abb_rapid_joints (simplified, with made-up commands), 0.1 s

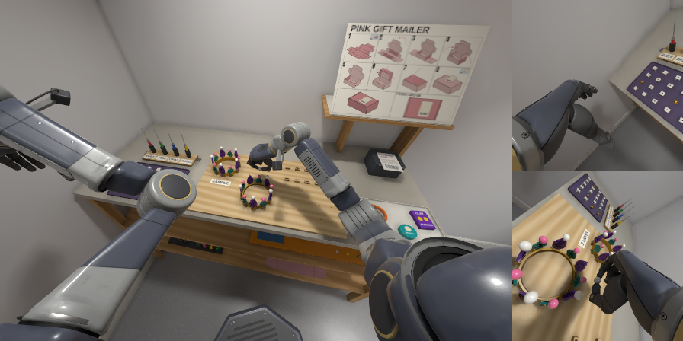R joints 33 55 -50 80 56 -78 -36, 594 -150 95, 15 -9 -98, 54 84 1, 3, tips 18 33 107, 18 59 108, 7 43 69, -10 41 61, -22 40 55. L joints -17 83 50 86 -70 -92 -10, 535 404 279, 0 0 -100, -64 -77 0, 96, tips 15 12 123, 21 -106 124, 4 -106 125, -13 -107 122, -28 -104 102. Torso joints 577. Base. Camera 114 -19 591, 68 -16 -71, -23 -97 0
T_ROB_R: MoveAbsJ [32.9,54.5,-49.8,80.3,56.4,-78.4,-36.1], v10, fine, tool0;
T_ROB_R: g_MoveTo 3.1;
T_ROB_R: Set_thumb [17.6,32.9,106.5];
T_ROB_R: Set_index [18.3,58.7,107.5];
T_ROB_R: Set_middle [6.8,43.4,69.1];
T_ROB_R: Set_ring [-10.3,40.8,60.9];
T_ROB_R: Set_little [-21.7,40.4,55.1];
T_ROB_L: MoveAbsJ [-16.7,82.9,50.5,86.4,-70.3,-92.0,-10.2], v10, fine, tool0;
T_ROB_L: g_MoveTo 96.0;
T_ROB_L: Set_thumb [15.1,12.0,123.1];
T_ROB_L: Set_index [21.1,-105.7,124.2];
T_ROB_L: Set_middle [4.0,-106.2,125.3];
T_ROB_L: Set_ring [-12.5,-106.9,121.5];
T_ROB_L: Set_little [-28.1,-104.4,102.2];
Set_torso [577.1];
Set_base [0.0,0.0,0.0];

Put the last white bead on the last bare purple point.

T_ROB_R: MoveAbsJ [29.0,54.3,-50.6,81.9,53.4,-77.8,-30.5], v300, fine, tool0;
T_ROB_R: g_MoveTo 0.4;
T_ROB_R: Set_thumb [17.6,34.0,105.0];
T_ROB_R: Set_index [18.2,56.0,106.4];
T_ROB_R: Set_middle [6.7,43.4,69.8];
T_ROB_R: Set_ring [-10.0,40.8,61.0];
T_ROB_R: Set_little [-21.3,40.4,55.0];
